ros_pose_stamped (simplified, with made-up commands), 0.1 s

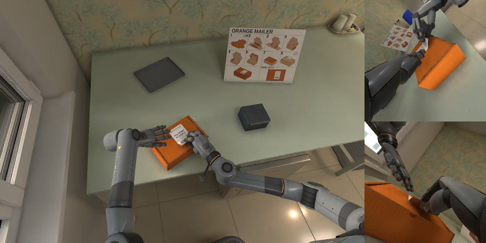R 634 86 1098, 72 26 -64, 62 15 77, 0, tips 17 39 123, 24 50 125, 6 52 124, -13 51 120. L 680 255 1075, 20 -4 -98, -18 98 -8, 28, tips 58 -103 74, 33 -143 97, 6 -153 101, -22 -144 97. Base. Camera 224 277 1938, 51 -20 -84, -34 -94 2
right_pose: {position: {x: 0.6338, y: 0.0865, z: 1.0985}, orientation: {x: 0.544, y: 0.724, z: 0.356, w: 0.231}}
right_gripper: {position: 0.0000}
right_thumb: {thumb_x: 0.0171, thumb_y: 0.0388, thumb_z: 0.1235}
right_index: {index_x: 0.0237, index_y: 0.0501, index_z: 0.1246}
right_middle: {middle_x: 0.0056, middle_y: 0.0515, middle_z: 0.1242}
right_ring: {ring_x: -0.0129, ring_y: 0.0506, ring_z: 0.1202}
left_pose: {position: {x: 0.6796, y: 0.2552, z: 1.0746}, orientation: {x: -0.092, y: 0.990, z: -0.031, w: 0.097}}
left_gripper: {position: 0.0280}
left_thumb: {thumb_x: 0.0582, thumb_y: -0.1033, thumb_z: 0.0739}
left_index: {index_x: 0.0333, index_y: -0.1428, index_z: 0.0967}
left_middle: {middle_x: 0.0056, middle_y: -0.1527, middle_z: 0.1014}
left_ring: {ring_x: -0.0219, ring_y: -0.1444, ring_z: 0.0968}
base: {forward: 0.0000, left: 0.0000, turn_left: 0.000}

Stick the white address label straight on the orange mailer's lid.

right_pose: {position: {x: 0.6344, y: 0.0865, z: 1.0978}, orientation: {x: 0.544, y: 0.724, z: 0.356, w: 0.231}}
right_thumb: {thumb_x: 0.0203, thumb_y: 0.0547, thumb_z: 0.1175}
right_index: {index_x: 0.0227, index_y: 0.0410, index_z: 0.1212}
right_middle: {middle_x: 0.0056, middle_y: 0.0465, middle_z: 0.1216}
right_ring: {ring_x: -0.0131, ring_y: 0.0493, ring_z: 0.1198}
left_pose: {position: {x: 0.6826, y: 0.2265, z: 1.0696}, orientation: {x: -0.113, y: 0.988, z: -0.029, w: 0.097}}
left_gripper: {position: 0.0277}
left_thumb: {thumb_x: 0.0578, thumb_y: -0.1031, thumb_z: 0.0739}
left_index: {index_x: 0.0331, index_y: -0.1423, index_z: 0.0972}
left_middle: {middle_x: 0.0056, middle_y: -0.1526, middle_z: 0.1012}
